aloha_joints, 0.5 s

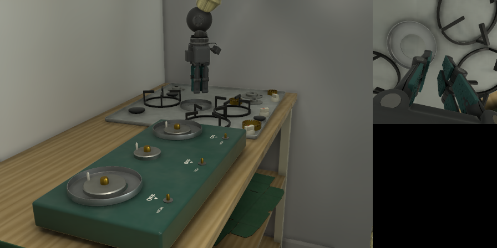R joints 134 27 -7 105 -28 -27 -21, 679 -477 93, 0 0 -100, -36 93 0, 23. Torso joints 715. Camera 545 884 417, 13 -94 -32, -99 -13 -1
[2.333, 0.471, -0.128, 1.824, -0.489, -0.478, -0.364, 0.20, 0.715]

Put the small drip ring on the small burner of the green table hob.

[2.237, 0.475, -0.114, 1.796, -0.492, -0.414, -0.362, 0.20, 0.716]
